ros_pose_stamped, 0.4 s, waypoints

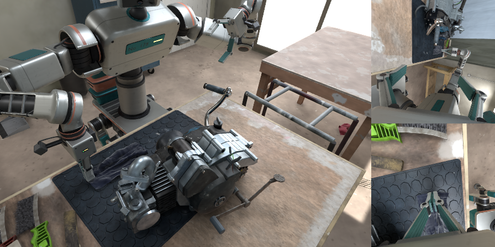R 543 -495 30, 0 0 -100, -100 -3 0, 1. L 500 126 259, 4 -86 -52, -11 -52 85, 144. Camera 1092 -624 654, -54 55 -64, 69 72 3
right_pose: {position: {x: 0.5427, y: -0.4949, z: 0.0299}, orientation: {x: 0.718, y: -0.696, z: 0.000, w: 0.001}}
right_gripper: {position: 0.0012}
left_pose: {position: {x: 0.4998, y: 0.1257, z: 0.2592}, orientation: {x: 0.870, y: -0.038, z: 0.043, w: 0.490}}
left_gripper: {position: 0.1436}

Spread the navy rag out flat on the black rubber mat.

right_pose: {position: {x: 0.5437, y: -0.4955, z: 0.0236}, orientation: {x: 0.718, y: -0.696, z: 0.000, w: 0.001}}
right_gripper: {position: 0.0000}
left_pose: {position: {x: 0.4998, y: 0.1259, z: 0.2592}, orientation: {x: 0.870, y: -0.038, z: 0.043, w: 0.490}}
left_gripper: {position: 0.1440}
